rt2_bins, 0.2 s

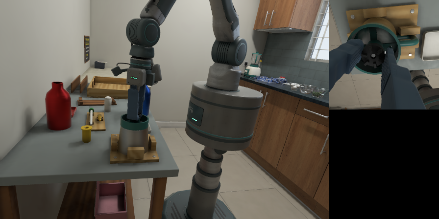R 495 209 952, 0 -1 -100, -46 -89 1, 35. Base. Camera 633 806 1171, -35 -89 -31, -94 33 12

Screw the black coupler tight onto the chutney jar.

0 124 132 128 128 128 48 173 128 128 128
